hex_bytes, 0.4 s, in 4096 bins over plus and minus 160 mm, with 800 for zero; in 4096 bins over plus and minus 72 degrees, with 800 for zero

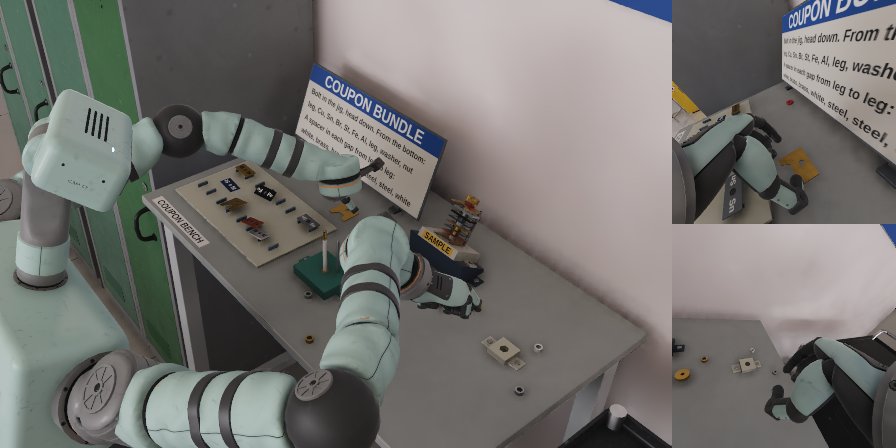R 160 780 805, 9 92 37, 98 0 -22, 12, tips 14 22 90, 14 57 91, 5 37 62. L 11 915 1258, 33 91 26, 62 0 -78, 34, tips 13 -7 93, 13 -71 94, 5 -37 62. Base. Camera 937, 0 61 79, 100 0 0

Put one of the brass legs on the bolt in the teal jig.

800805803800800800DA58008008008008008008008008007E180396680C8057DA930800800800800800800800800800800800800
